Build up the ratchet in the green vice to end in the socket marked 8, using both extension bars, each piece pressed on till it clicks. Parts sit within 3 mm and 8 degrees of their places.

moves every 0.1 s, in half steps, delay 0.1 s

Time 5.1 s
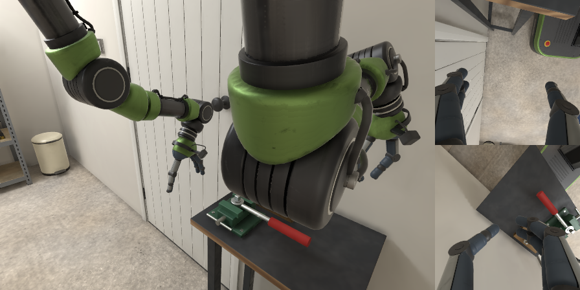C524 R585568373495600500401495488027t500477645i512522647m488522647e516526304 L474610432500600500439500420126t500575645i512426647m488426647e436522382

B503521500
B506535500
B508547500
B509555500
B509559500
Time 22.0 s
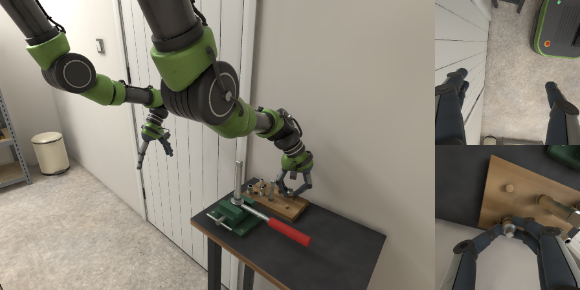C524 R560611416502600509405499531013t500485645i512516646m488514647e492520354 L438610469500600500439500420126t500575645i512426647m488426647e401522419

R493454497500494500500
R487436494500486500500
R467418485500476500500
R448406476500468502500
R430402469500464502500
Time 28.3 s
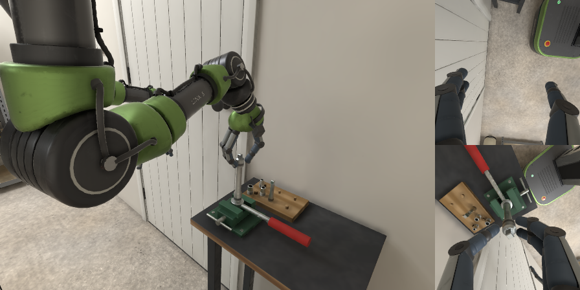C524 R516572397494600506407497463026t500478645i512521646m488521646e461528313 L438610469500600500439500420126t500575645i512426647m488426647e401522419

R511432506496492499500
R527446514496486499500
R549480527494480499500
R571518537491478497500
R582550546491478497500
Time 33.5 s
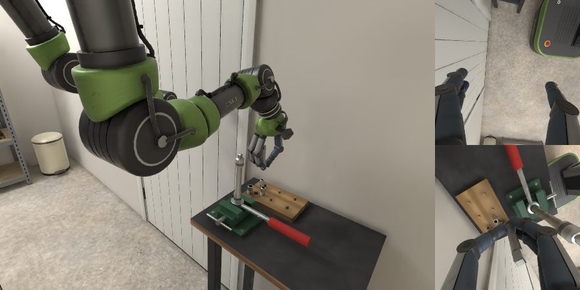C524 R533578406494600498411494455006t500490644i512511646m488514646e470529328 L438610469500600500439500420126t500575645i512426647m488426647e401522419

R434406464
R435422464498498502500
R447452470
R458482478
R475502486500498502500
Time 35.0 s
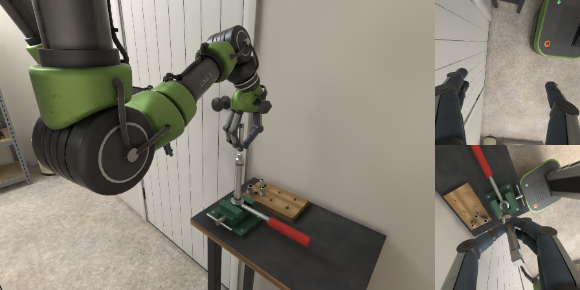C524 R516562397491600496411490455006t500489645i512511646m488513646e464529319 L438610469500600500439500420126t500575645i512426647m488426647e401522419

R500518500
R498512498
R498506498
hold
hold
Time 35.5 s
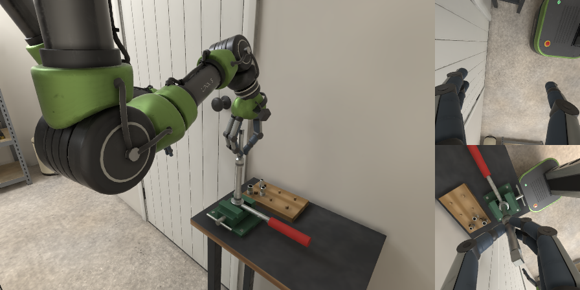C524 R516566397490599495411489456006t500489645i512511646m488513646e464529319 L438610469500600500439500420126t500575645i512426647m488426647e401522419

hold
R500506498t500520490i500483492m500481492
R498512498t500524486i500479489m500478489
R497520496m500477489
R497526496
R497536496
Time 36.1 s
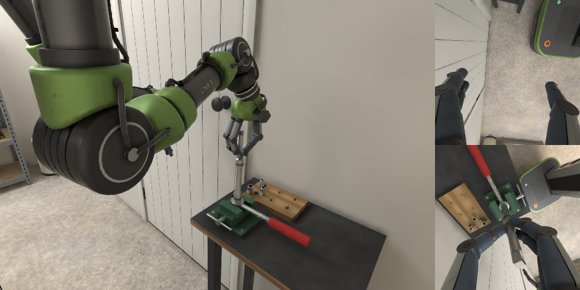C524 R516567397490599496411489456004t500490644i512510645m488513646e464529319 L438610469500600500439500420126t500575645i512426647m488426647e401521419

R497544496t500524486i500480491m500479491
R497542496
hold
hold
hold
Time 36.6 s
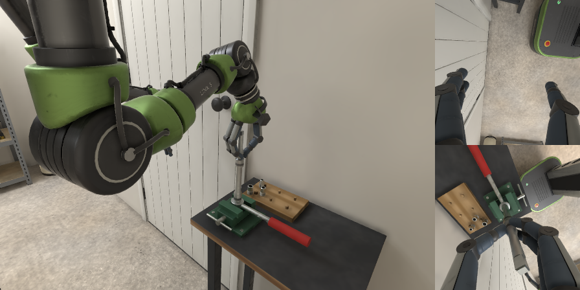C524 R516569398490599496411490456003t500492642i512511644m488512645e464529319 L438610468500600500439500420126t500575645i512426647m488426647e401521420

R497518496
R497500496
R497492496
R495490497
R495490497
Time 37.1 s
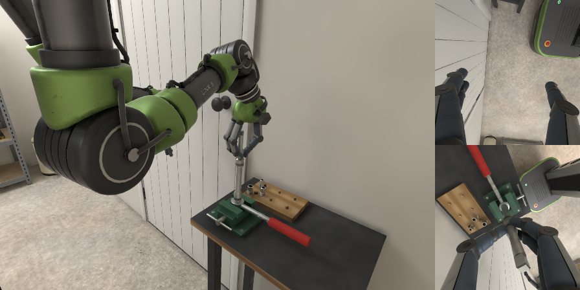C524 R517568398490599495411489456003t500492642i512511645m488513646e464529319 L438610469500600500439500420126t500575645i512426647m488426647e401522419

hold
hold
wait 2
R497494496
R497492496
hold
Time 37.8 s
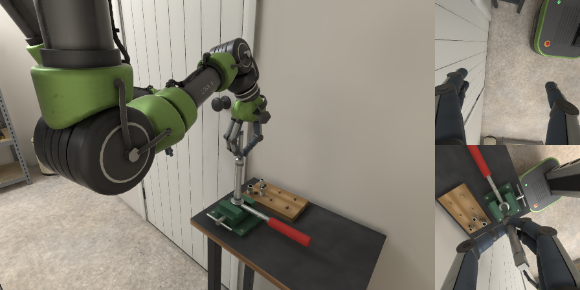C524 R516568397490599496411489456003t500491643i512511646m488512646e464529319 L439610469500600500439500420126t500575645i512426647m488426647e401522419

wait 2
R498498498t500519490i500484493m500485493
R498502498t500507497i500494498m500495498
Rt500499500i500501500m500501500
Rt500498500i500502500m500502500
Rt500497500i500503500m500503500
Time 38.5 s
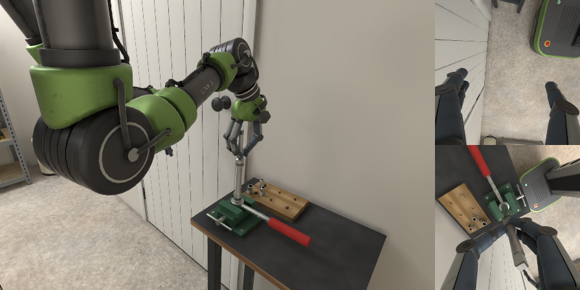C524 R516567397490599496411489456006t500489644i512511646m488513646e464529319 L438610469500600500439500420126t500575645i512426647m488426647e401522419

Rt500497500i500504500m500503500
Rt500493501i500508500m500506500
Rt500493501
Rm500503500
R500492498t500499501i500500501m500499500
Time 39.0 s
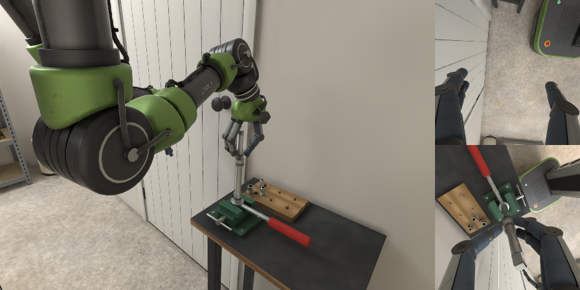C524 R516568397490599495411489456020t500482644i512519646m488520646e464529319 L438610469500600500439500420126t500575645i512426647m488426647e401522419

R500478498i500498500m500498500
R500452498i500498500
R500422498
R500404500500502500500
R500406502500504500500
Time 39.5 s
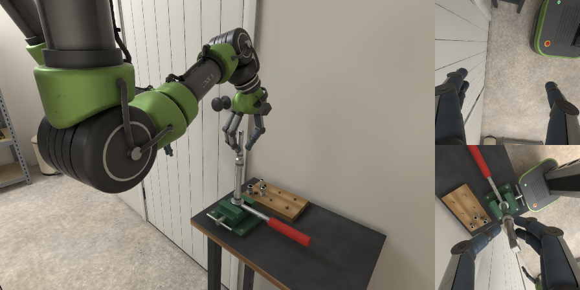C524 R516561397490599496411489456021t500481645i512519647m488519646e465529320 L438610469500600500439500420126t500575645i512426647m488426647e401522419

R511426518500512498500
R529456542500522498500
R547490565500532498500
R558524584500540498500
R561552588500546498500
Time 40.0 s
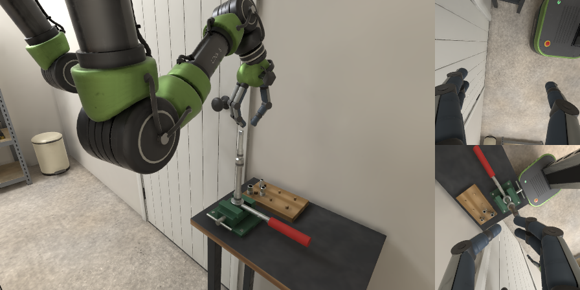C524 R521547403491600497406490467021t500481645i512519647m488519646e471528332 L438610469500600500439500420126t500575645i512426647m488426647e401522419

R558574584499548496500
R552590575499548496500
R545602566501546496500
R537610555501546496500
R529618544501548496500
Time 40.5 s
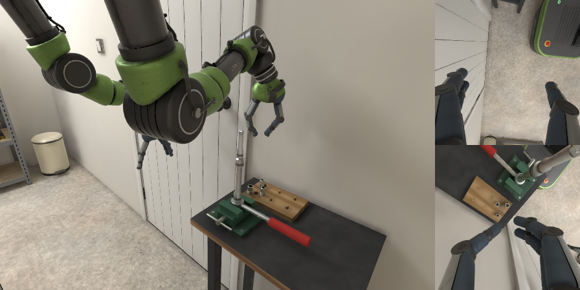C524 R533563421491600499400491501021t500481645i512519646m488519646e480525348 L438610469500600500439500420126t500575645i512426647m488426647e401522419

R524624535501548496500
R518628525501548496500
R513620518501544496500
R507606509499540496500
R503584504499530496500
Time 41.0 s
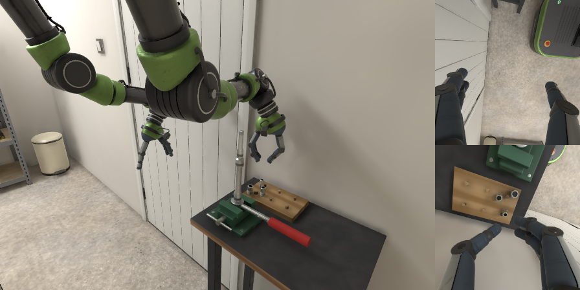C524 R539590429494600502407493535021t500481645i512519646m488519646e485520359 L438610469500600500439500420126t500575645i512426647m488426647e401522419

R500558500502522498500
R500532498502512498500
R499514496
R499504496500502500500
hold
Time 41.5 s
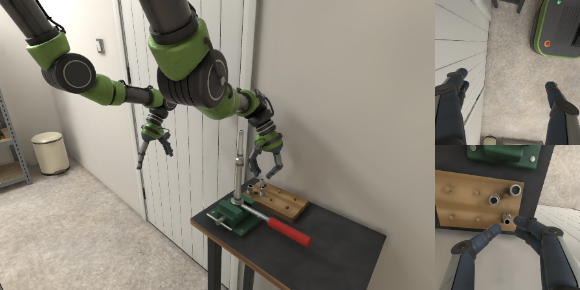C524 R539602430496600503413495549021t500481645i512519646m488519646e488516365 L438610469500600500439500420126t500575645i512426647m488426647e401522419

R498498498
hold
R500498498
R501506496
R503514493
R503524495
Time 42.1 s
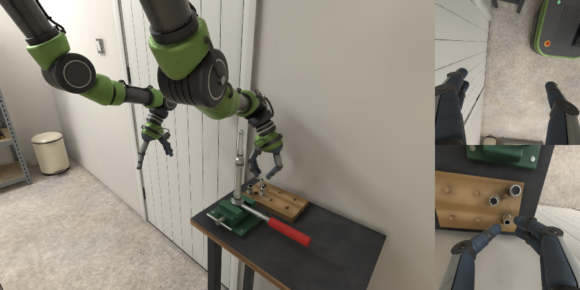C524 R539603430495600502413495550021t500481645i512519646m488519646e489516365 L438610469500600500439500420126t500575645i512426647m488426647e401522419

R501528496t500504500i500496500m500496500
R499528496t500505500i500495500m500495500
R500522498t500505500i500495500
Rt500505500i500495500m500495500
Rt500505500i500495500m500495500
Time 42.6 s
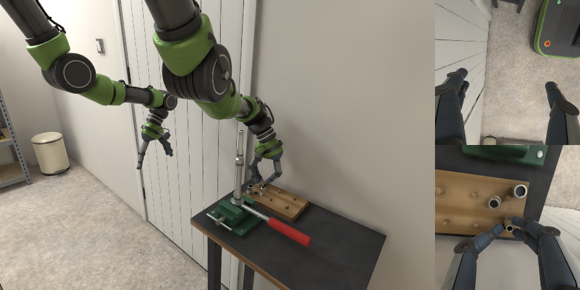C524 R540609430495600502413495550012t500485645i512515647m488515646e490514368 L438610469500600500439500420126t500575645i512426647m488426647e401522419

Rt500505500i500495500m500495500
Rt500501500i500499500m500499500
Rt500504498i500497498m500498498
Rt500507496i500495497m500495497
Rt500508496i500493497m500494497
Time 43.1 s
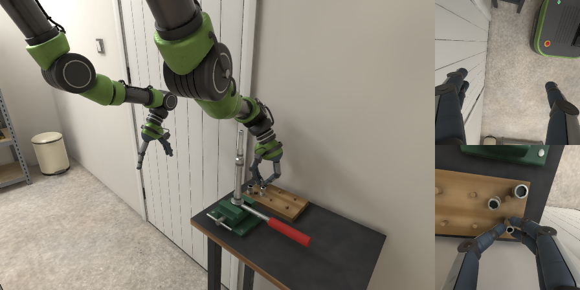C524 R540609430495600502413495550006t500489645i512511647m488511646e490514369 L438610469500600500439500420126t500575645i512426647m488426647e401522419

hold
hold
R498494498 L500494498
R498482498e503480504 L500482498e503480504
R498464498e503462504 L500464498e503464504
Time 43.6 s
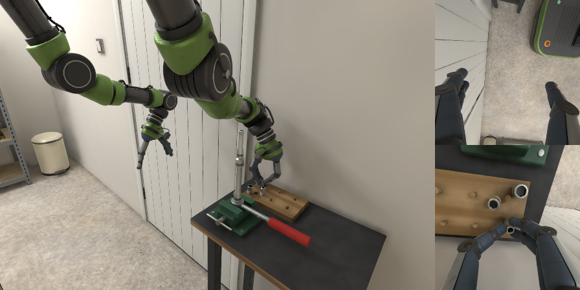C524 R540609430495600502413495550004t500490645i512510646m488511646e490514368 L438610469500600500439500420126t500575645i512426647m488426647e400522419

R500446498e500450502 L498446498e502450502
R499436496e500450498 L498438498e500448500
R499438496e500450498 L498438498e500448502
R499442496e500448502 L500444498e503448504
R498450498e503444506 L500450498e505446505
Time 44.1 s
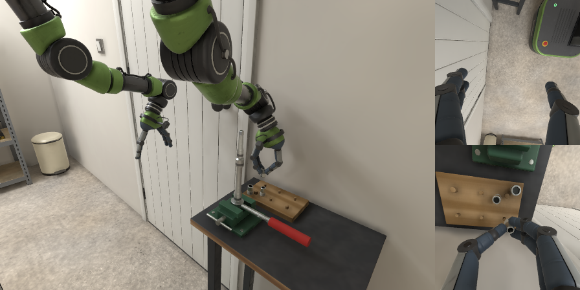C524 R540598429495600503413495550004t500490644i512510646m488511646e490506367 L438598469500600500439500420126t500575645i512426647m488426647e400513418

R500460498e506438513 L500460498e507444509
Re508454515 Le507460509
R500490498
hold
hold
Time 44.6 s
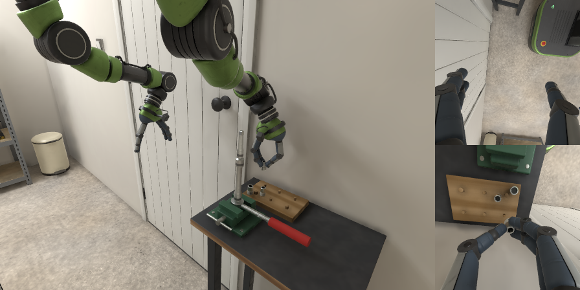C524 R540592429495600502413495550004t500490644i512510646m488511646e491496369 L438593469500600500439500420126t500575645i512426647m488426647e401504419

R497482496
R495466495
R490436485500498500500
R482410475
R471392460500496502500
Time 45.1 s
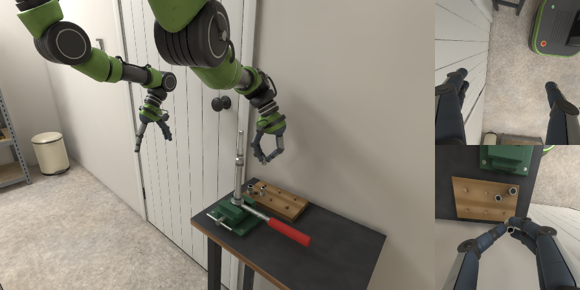C524 R539585429496600502413495549004t500490644i512510646m488511646e488498365 L439593469500600500439500420126t500575645i512426647m488426647e401504419

R461384447
R454384439498496502500
R451386431498496502500
R446392428498496502500
R443396422498496502500
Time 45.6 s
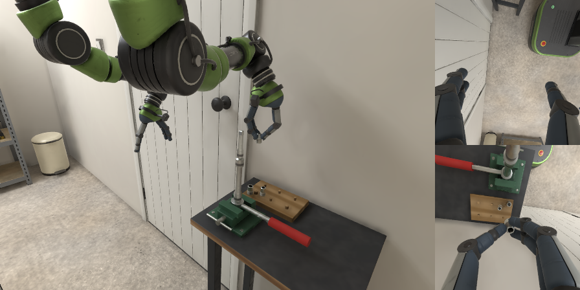C524 R531561417495600503412494547003t500490644i512510646m488511646e479507348 L438592469500600500439500420126t500575645i512426647m488426647e401504419

R440402418498496502500
R440412418498496502500
R446434426
R453458437498498502500
R469484456
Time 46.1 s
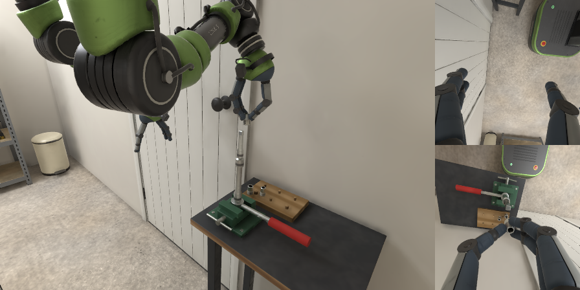C524 R518543401494600502411493545003t500490644i512510646m488511646e471511334 L438592469500600500439500420126t500575645i512426647m488426647e401504419

R482500477
hold
hold
hold
hold
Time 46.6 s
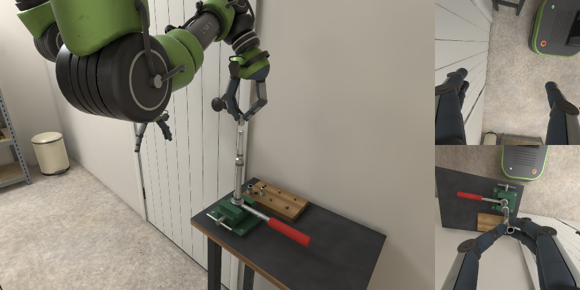C524 R515542397493600502411493544003t500490644i512510646m488511646e469511329 L439592469500600500439500420126t500575645i512426647m488426647e401504419

hold
R501512496504498499500
R501522494508498501500
R501526494
R499520496506500499500
R500516498
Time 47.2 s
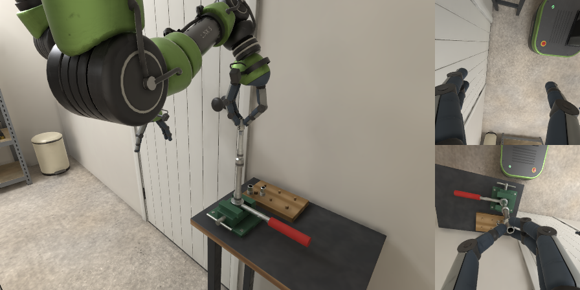C524 R516546396493600505410491543003t500490644i512510646m488511646e468511326 L438592469500600500439500420126t500575645i512426647m488426647e401504419

R500512498502498500500
R500506500500488500500
R500502500500478500500
R500500500500472500500
R498498498500472500500
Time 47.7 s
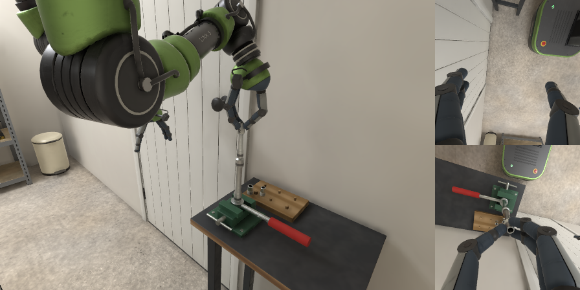C524 R516548397492600505407491536003t500490644i512510646m488511646e467511325 L439592469500600500439500420126t500575645i512426647m488426647e401504419

R498498498502480500500
hold
hold
hold
R500506498500508500500t500507497i500492497m500493498
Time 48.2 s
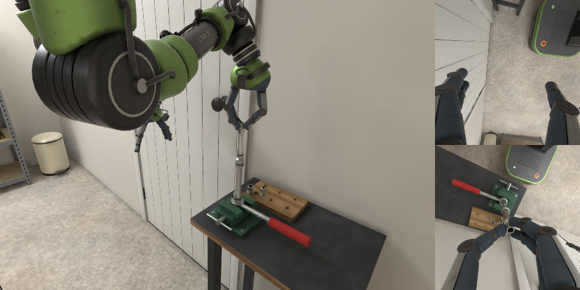C524 R516548397492600505404491526003t500490644i512510646m488511646e466511323 L439592469500600500439500420126t500575645i512426647m488426647e401504419

R497514496500516500500t500511495i500489495m500490496
R497522496500516500500
R497528496t500511495m500490496
R497536496
R499544496t500511495i500490496
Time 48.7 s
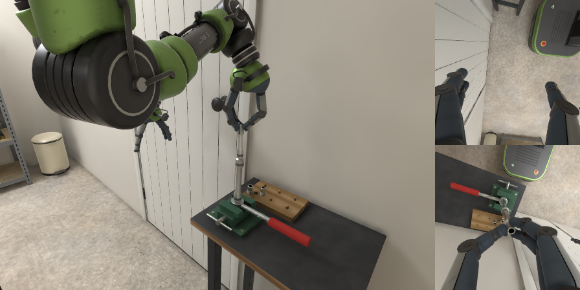C524 R516549397493600506406491533002t500491643i512510646m488511645e467511324 L438592469500600500439500420126t500575645i512426647m488426647e401504419

R497542496
hold
hold
R495538497496500501500
hold
hold
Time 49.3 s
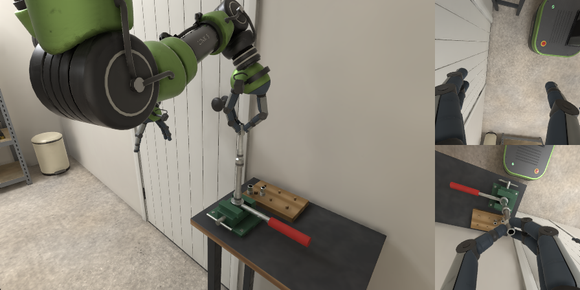C524 R516550397493600507406491533003t500491643i512511645m488511645e467511324 L438592468500600500439500420126t500575645i512426647m488426647e401503420

R495518497t500514495i500487496m500488496
R495498497m500487496
R496492499
R496490499t500514494
R495490497
hold
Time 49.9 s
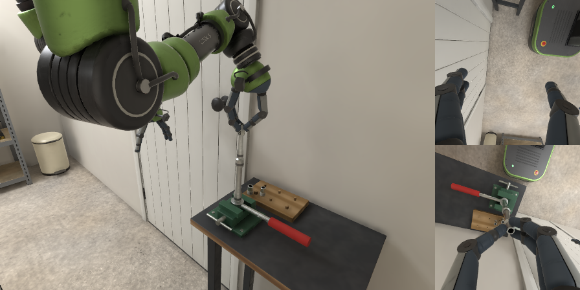C524 R516549397492600505406491533002t500491643i512510646m488511646e467512324 L439593469500600500439500420126t500575645i512426647m488426647e401504419

hold
hold
hold
R498498498t500508497i500494498m500494498
Rt500501500i500499500m500499500
R498490498t500499500i500502500m500502500
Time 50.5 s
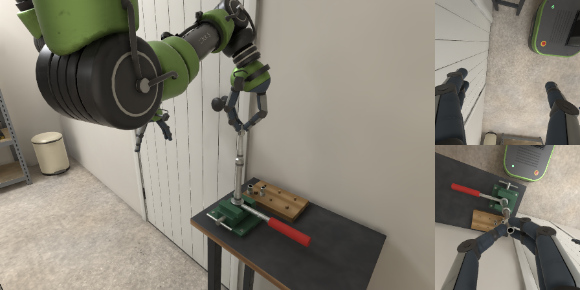C524 R516549396493600505406491533003t500491644i512510646m488510646e467511324 L439592469500600500439500420126t500575645i512426647m488426647e401504419

R497478496t500497500i500503500m500503500
R495466493t500497500i500505500m500504500
R490458485t500492500i500509500m500508500
R476462463t500484501i500515500m500515500
R460470438
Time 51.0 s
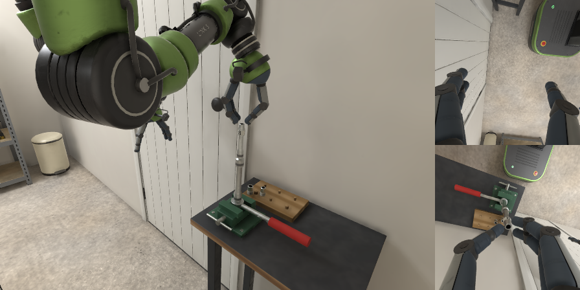C524 R515543395493600505406491533017t500483645i512517646m488517647e467511324 L438592469500600500439500420126t500575645i512426647m488426647e401504419

R444482414m500508500
R436492403
R436504403
R441514412t500499500
R457520436
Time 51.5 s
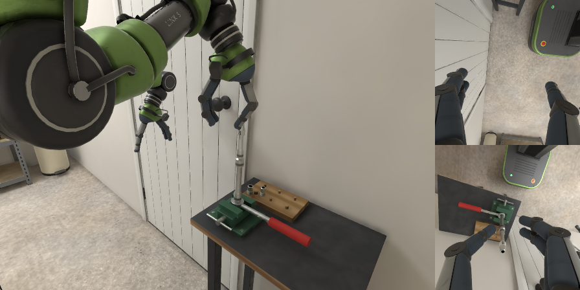C524 R503540377493600505406492533039t500472645i512528646m488528647e459510306 L438592469500600500439500420126t500575645i512426647m488426647e401504419

R473522460
hold
R495508493
hold
hold
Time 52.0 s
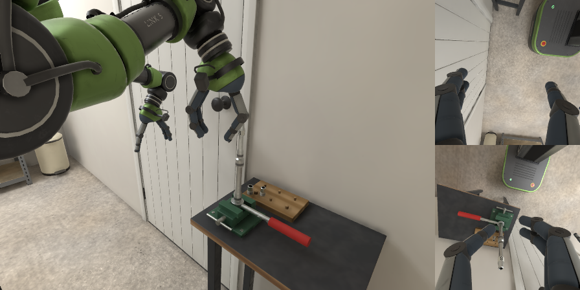C524 R499544370493600505406491533040t500471645i512528646m488528647e455507295 L439592469500600500439500420126t500575645i512426647m488426647e401504419

hold
hold
hold
hold
hold
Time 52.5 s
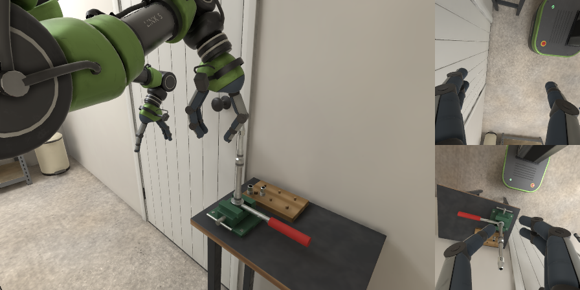C524 R499544370493600505406491533040t500471645i512528646m488528647e455506295 L438592469500600500439500420126t500575645i512426647m488426647e401504419

hold
hold
hold
hold
hold
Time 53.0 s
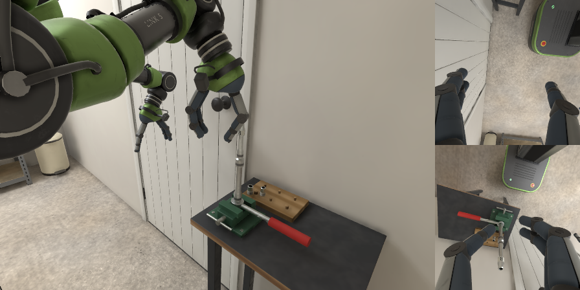C524 R499544370493600505406491533040t500471645i512528646m488528647e455507295 L439592469500600500439500420126t500575645i512426647m488426647e401504419

done
